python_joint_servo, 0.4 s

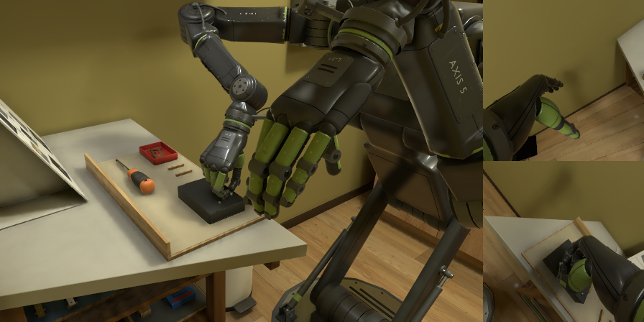R joints 92 43 -116 126 -143 58 -98, 418 -100 34, -1 0 -100, 93 37 -1, 0, tips 18 37 106, 19 55 107, 7 45 66, -10 42 58, -22 41 53. L joints 63 23 -18 98 31 -115 22, 558 226 265, 0 0 -100, -100 0 0, 96, tips 15 12 123, 21 -106 124, 4 -106 125, -13 -107 122, -28 -104 102. Torso joints 401. Base. Camera 833 482 470, -55 -71 -44, -80 60 2
right.servo_j([1.601, 0.752, -2.022, 2.203, -2.500, 1.017, -1.718])
right.gripper.move(0.000)
right.move_thumb(0.018, 0.037, 0.106)
right.move_index(0.019, 0.055, 0.107)
right.move_middle(0.007, 0.045, 0.066)
right.move_ring(-0.010, 0.042, 0.058)
right.move_little(-0.022, 0.041, 0.053)
left.servo_j([1.096, 0.394, -0.323, 1.719, 0.539, -2.007, 0.392])
left.gripper.move(0.096)
left.move_thumb(0.015, 0.012, 0.123)
left.move_index(0.021, -0.106, 0.124)
left.move_middle(0.004, -0.106, 0.125)
left.move_ring(-0.013, -0.107, 0.122)
left.move_little(-0.028, -0.104, 0.102)
torso.move(0.401)
base.move(0.000, 0.000, 0.000)

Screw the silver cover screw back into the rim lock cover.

right.servo_j([1.506, 0.554, -1.920, 2.181, -2.436, 1.558, -1.123])
right.move_thumb(0.019, 0.045, 0.102)
right.move_index(0.021, 0.046, 0.103)
right.move_middle(0.007, 0.045, 0.063)
right.move_ring(-0.010, 0.043, 0.057)
right.move_little(-0.022, 0.042, 0.052)
left.servo_j([1.095, 0.394, -0.323, 1.718, 0.539, -2.005, 0.392])
